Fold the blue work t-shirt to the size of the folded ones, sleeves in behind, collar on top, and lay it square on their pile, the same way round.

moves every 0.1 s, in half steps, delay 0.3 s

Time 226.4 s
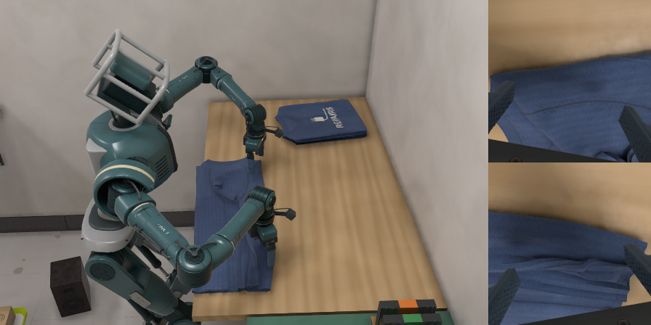C537 R500803539500600500531500405110e455750479 L497803653500600500470499404110e451732711

R503534495499520502500 L506534506502480501500
R503532495500518500500 L504532505500482500500
R499536497500516500500 L501536506500486500500
R501526498500512500500 L502528504500488500500
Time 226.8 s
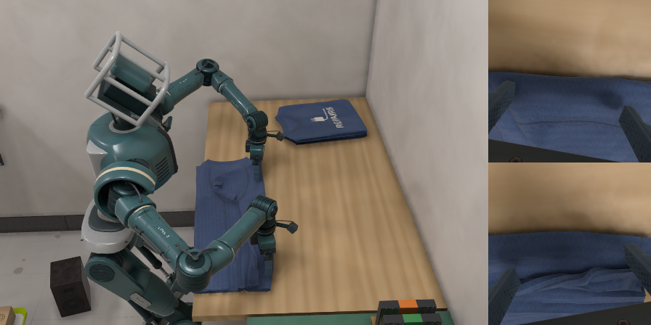C537 R502810537500600500513500401110e455753479 L499811655500600500489500401110e452734710

R501520498500508500500 L502520501500490500500
R501512498 L500510500
R500504500
hold
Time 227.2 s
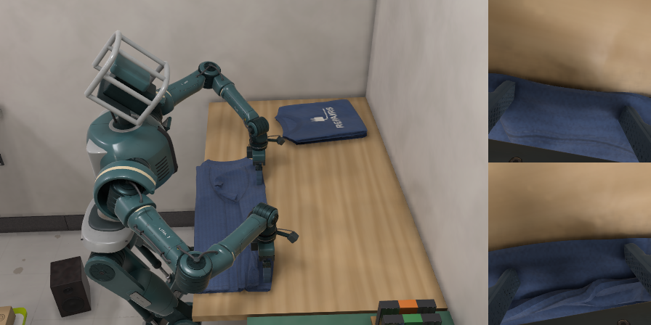C537 R502817537500600500502500400110e455756479 L499818655499600500500500400110e453737710

L500506500
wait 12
R504502501 L502506501
R507504500 L504506501
R510504499 L510506499
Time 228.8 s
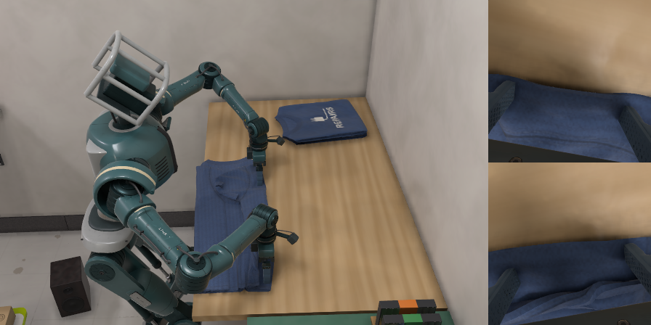C537 R502818537500600500501500400110e454756479 L500818655500600500501500400110e454737709

R512502501 L514506500
R516502501 L516506501
R519504501 L518504502
R522504500 L521504502
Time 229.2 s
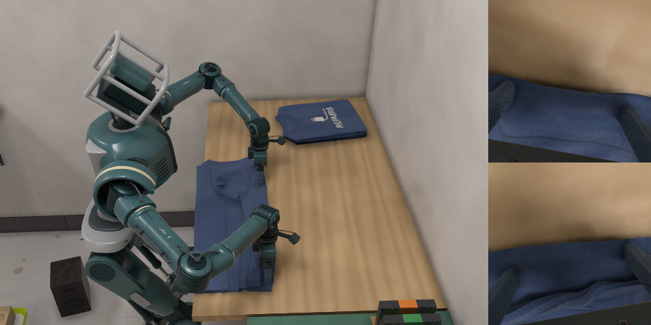C537 R503818536500600500501500400110e455756480 L501818655500600500501500400110e454737709

R523504501 L522506500
R526504501 L527504499
R529504500 L529504500
R533504501 L533506501
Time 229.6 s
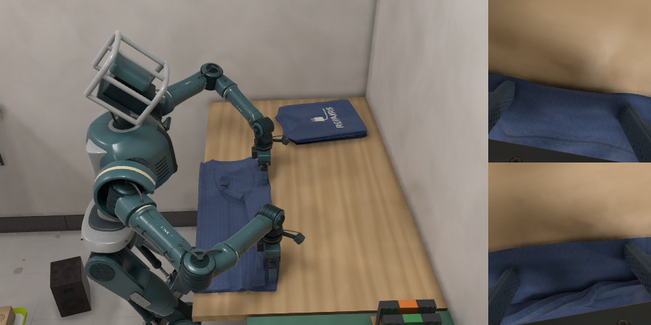C537 R507818537500600500501500400110e457756481 L505818655500600500501500400110e456738707

R538504501 L536506500
R538504501 L536506500
R533504501 L533504501
R526500501 L526502501
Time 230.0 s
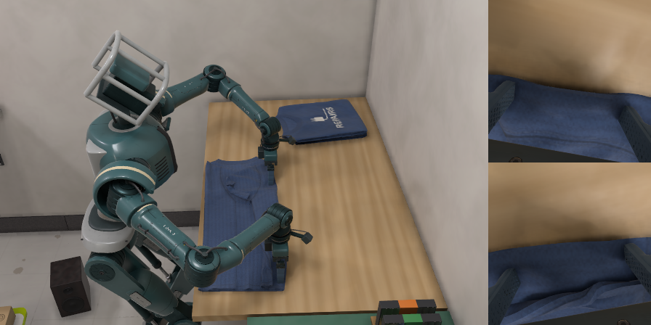C537 R513818537500600500501500400110e460756484 L511818655499600500501500400110e459738705

R519494501 L517496500
R512476501 L510478499
R506456502 L507458500
R503444502 L505444496
